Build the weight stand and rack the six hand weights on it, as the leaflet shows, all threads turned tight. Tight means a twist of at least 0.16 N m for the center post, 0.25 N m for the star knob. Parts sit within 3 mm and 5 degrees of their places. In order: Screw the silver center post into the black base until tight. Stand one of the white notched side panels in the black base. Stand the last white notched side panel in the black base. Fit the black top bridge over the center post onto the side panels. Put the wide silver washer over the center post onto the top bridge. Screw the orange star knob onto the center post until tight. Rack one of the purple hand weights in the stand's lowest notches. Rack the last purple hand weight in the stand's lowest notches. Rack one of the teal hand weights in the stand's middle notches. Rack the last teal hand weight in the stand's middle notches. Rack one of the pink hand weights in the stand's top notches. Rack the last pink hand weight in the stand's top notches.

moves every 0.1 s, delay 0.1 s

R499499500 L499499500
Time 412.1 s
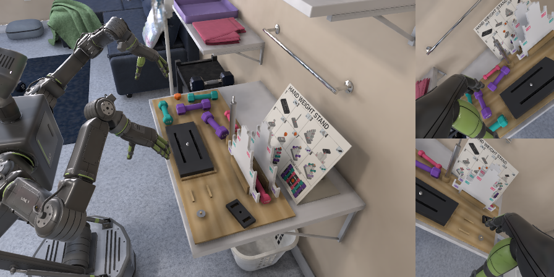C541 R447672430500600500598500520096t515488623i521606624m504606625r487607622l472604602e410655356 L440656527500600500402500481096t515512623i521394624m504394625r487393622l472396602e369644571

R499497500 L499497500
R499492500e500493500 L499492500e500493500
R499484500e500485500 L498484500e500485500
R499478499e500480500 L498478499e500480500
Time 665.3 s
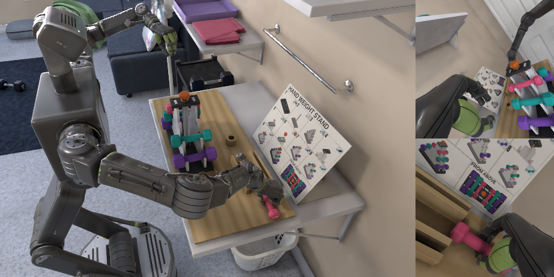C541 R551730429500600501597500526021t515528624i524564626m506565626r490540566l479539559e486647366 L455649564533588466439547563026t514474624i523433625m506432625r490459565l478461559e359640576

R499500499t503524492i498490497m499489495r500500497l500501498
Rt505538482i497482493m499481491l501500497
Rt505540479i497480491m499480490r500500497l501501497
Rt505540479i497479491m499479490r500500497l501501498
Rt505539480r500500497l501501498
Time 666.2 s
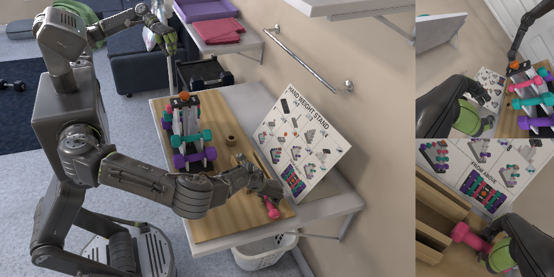C541 R551731429500600501597500526016t515532624i524563625m506563625r491540559l479540554e486647366 L455649564533588466439547563026t514474624i523433625m506432625r490459565l478461559e359640576

Rt504531486i497484494l500501498
R500499498t504530487m500484493
Rt503529488i498485495r499501499l500501499
Rm499485494
Rt503528488r499501499
Rt503528489i497486495r500501499
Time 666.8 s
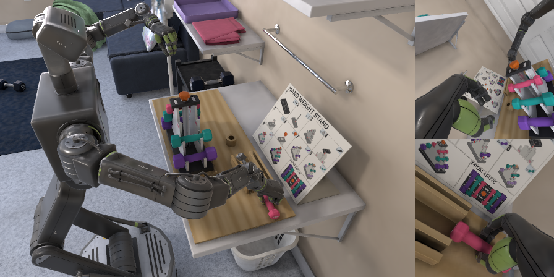C541 R551731429500600501597500526017t515531624i524563625m507563625r490542557l478542551e486647366 L455649564533588466439547563026t514474624i523433625m506432625r490459565l478461559e359640577

R499492499t504537482i497481493m498481491
R499478499t505539480i497480492m498480490
R500464500500499499500t505541479i497478491m498478489r500501500
R498456500501497498500e496477490 Le500500500
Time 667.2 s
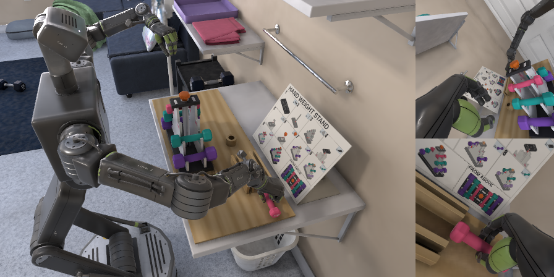C541 R551725428500600501597500526016t515532624i525563625m507563625r490542556l478542551e486645365 L455649564533588466439547563026t514474624i523433625m506432625r490459565l478461559e359640577

R496452501501494496500e493476486
R496447500501492495500e491478484
R496444501502491495500t507542478i495481492m497478489e489478483
R496443501502491495500e489479485
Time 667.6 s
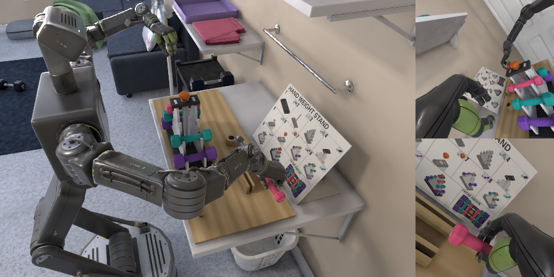C541 R550704429506600502593493535016t514531624i526561625m508563625r490543556l478542551e483635359 L455649564533588466439547563026t514474624i523433625m506432625r490459565l478461559e359639576

R496444501502491495500e490481488
R496444500503491495500e489482488
R496444500503490495500e489483489
R495444501503490495500t508543477
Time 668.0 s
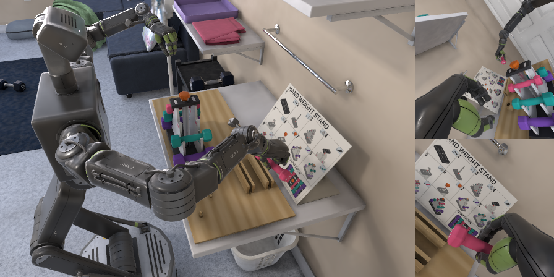C541 R549680429514599508587484547016t514531624i526560625m510563625r490543556l478542551e478627352 L455649564533588466439547563026t514474624i523433625m506432625r490459565l478461559e359640576

R493444502504490494500
R491444504504489494500
R487446507505486493500
R482450511507484492500e491493492
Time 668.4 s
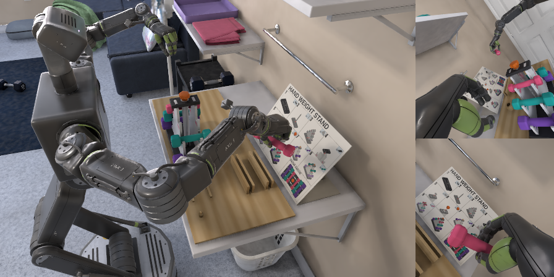C541 R546656432521597516575474560016t514531624i526561625m510562625r490543556l478542551e473622347 L455649564533588466439547563026t514474624i523433625m506432625r490459565l478461559e359639577

R476457515508483492500t509543477m495478489e492497492
R470465520509481492500e494503492
R467478523510480492500
R464488525511480493500m504484492
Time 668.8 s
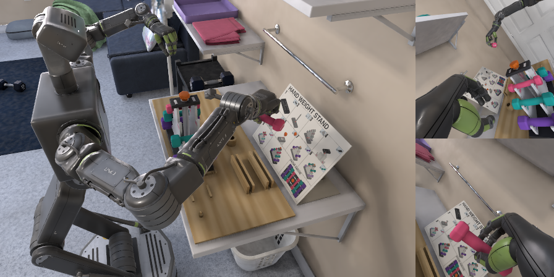C541 R535639440526590534552457574015t517529625i525561625m501558624r490543556l478542551e469621344 L455649564533588466439547563026t514474624i523433625m506432625r490459565l478461559e359639577

R462498526511480494500m505487494
R461505528512480495500
R461511529512481496500t503545476i495481492m499484492
R461517529512481497500
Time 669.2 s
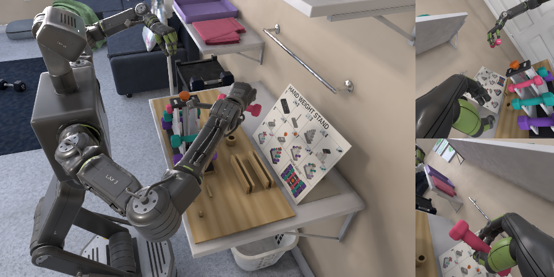C541 R518639453520580556525440576016t519530625i526561625m506559625r490543556l478542551e470628341 L455649564533588466439547563026t514474624i523433625m506432625r490459565l478461559e359639577

R462522528512481498500
R464527528511482499500
R465529527510484499500t502544476
R466531526510484499500
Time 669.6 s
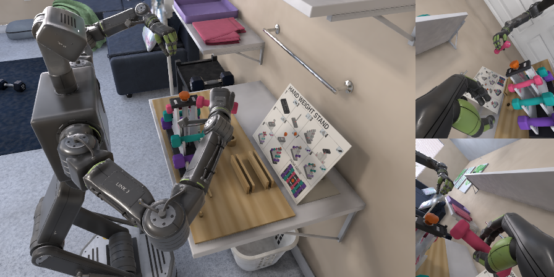C541 R504648465506570571505429570015t519530625i523561625m506559625r490543556l478542551e474644345 L455649564533588466439547563026t514474624i523433625m506432625r490459565l478461559e359639577

R467533524510485500500
R469535523509486501500
R471533522508487501500t501544476e495555529
R474531520508488501500e490553530
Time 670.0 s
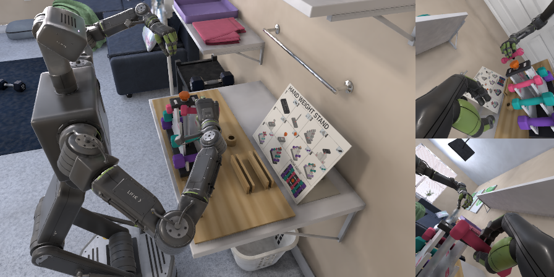C541 R487664478487558581490418557015t518530624i523561625m506559625r490543556l478542551e476667354 L455649564533588466439547563026t514474624i523433625m506432625r490459565l478461559e359639577

R478526516506490501500
R483519512505493501500t502543477
R489511507503495501500
R494504502
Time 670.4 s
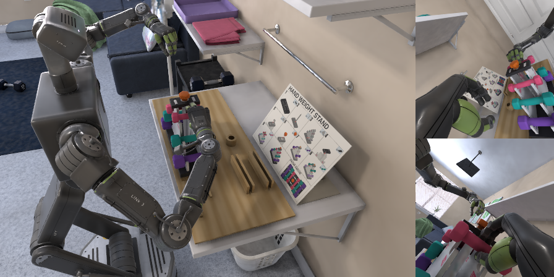C541 R479675485475550583484413547016t516530624i523561625m506560625r490543556l478542551e471685365 L455649564533588466439547563026t514474624i523433625m506432625r490459565l478461559e359639577

hold
hold
hold
R498502504499500498500t502543477
R496507509498500497500
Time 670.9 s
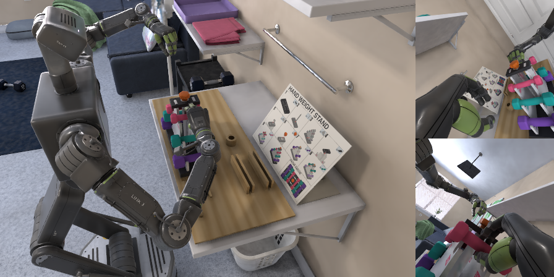C541 R478675486474549583484413547016t516530624i523561625m506560625r490543556l478542551e471687367 L455649564533588466439547563026t514474624i523433625m506432625r490459565l478461559e359639577

R496508508
R498507504499500498500
R498507501
R498507499
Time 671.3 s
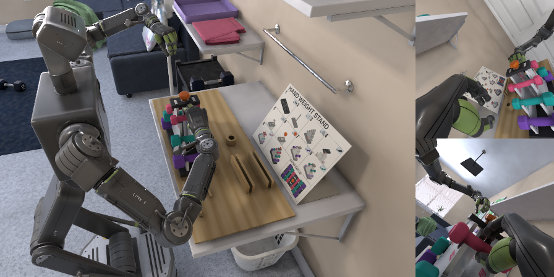C541 R477679490475552582481415549016t515531624i523561625m506561625r490543556l478542551e472688369 L455649564533588466439547563026t514474624i523433625m506432625r490459565l478461559e359639577

R499507499
R499506499t500533486i498485495m500485493
R500503499t500512497i499495499m500495498
Rt500499500i500501500m500501500
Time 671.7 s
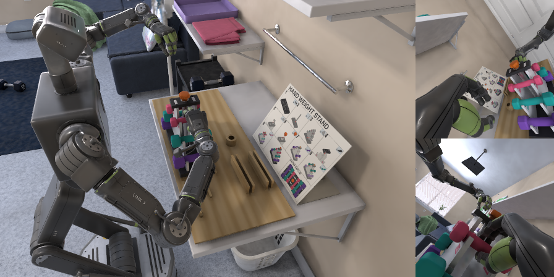C541 R477683490476553582481415549016t515531624i524562625m506561625r490543556l478542551e470689370 L455649564533588466439547563026t514474624i523433625m506432625r490459565l478461559e359639577

R499501498t500497500i500503500m499503500
Rt500495500i500505500m500504500
Rt500495500i500505500m500504499r500498503l501498502
Rt500497500i500505500m501504499r500497504l500499503
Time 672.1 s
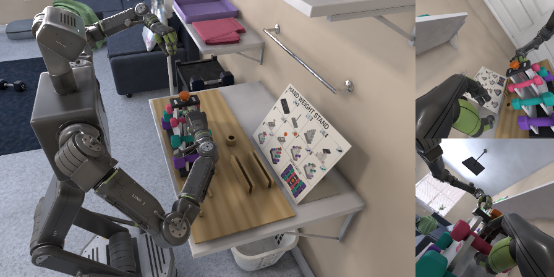C541 R477683490476552582481415549023t516528624i524566625m506565626r490543556l478542551e470690370 L455649564533588466439547563026t514474624i523433625m506432625r490459565l478461559e359639577

Rt499500500i500501500m500501499r500498507l501498506
Ri500498500l500499505
R501495493m500499500r500500504l500500503
R504488483r500500502l500500502
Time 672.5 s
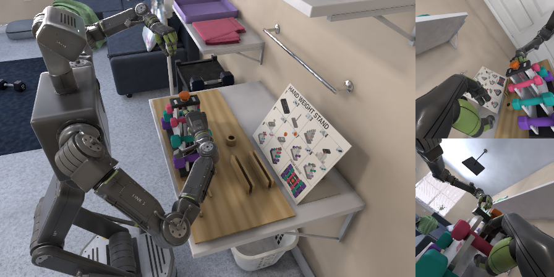C541 R477683490476552582481415549028t515526624i524569625m506568625r490540563l479540557e470690370 L455649564533588466439547563026t514474624i523433625m506432625r490459565l478461559e359639577

R506482475r500500502e501488481
R507480472r500500502e500485478
R509477469l500500501
R510472465e494490479
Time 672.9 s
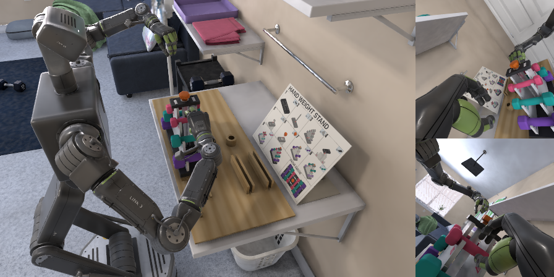C541 R479677481476553582481415549027t515526624i524567625m506567625r490540565l479539559e470685362 L455649564533588466439547563026t514474624i523433625m506432625r490459565l478461559e359639577

R510471464
R508472466e494492483
R507476471e494496488
R505482478e496495490
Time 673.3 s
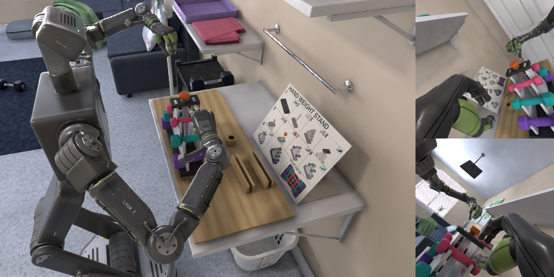C541 R484665466476553582480415549027t515526624i524567625m506567625r490540566l478540559e467681353 L455649564533588466439547563026t514474624i523433625m506432625r490459565l478461559e359639577

R503488486
R501494493
hold
hold
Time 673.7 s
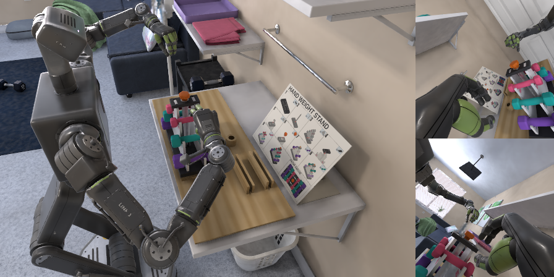C541 R486660459476553582480415549027t515526624i524567625m506567625r490540566l478540559e466679350 L455649564533588466439547563026t514474624i523433625m506432625r490459565l478461559e359639577

hold
hold
hold
hold
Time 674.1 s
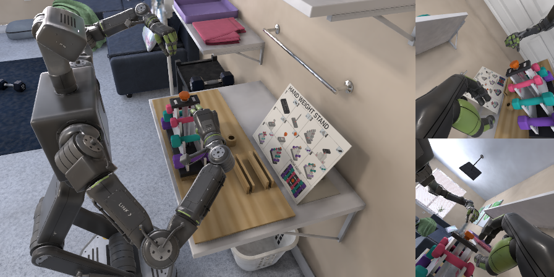C541 R486660459476553581480415549027t515526624i524567625m506567625r490540566l478540559e466679350 L455649564533588466439547563026t514474624i523433625m506432625r490459565l478461559e359639577

hold
hold
hold
hold
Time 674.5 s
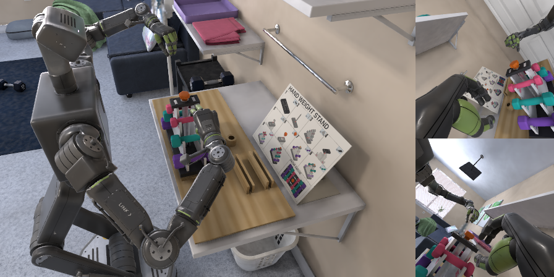C541 R486660459476553581480415549027t515526624i524567625m506567625r490540566l478540559e466679350 L455649564533588466439547563026t514474624i523433625m506432625r490459565l478461559e359639577

done
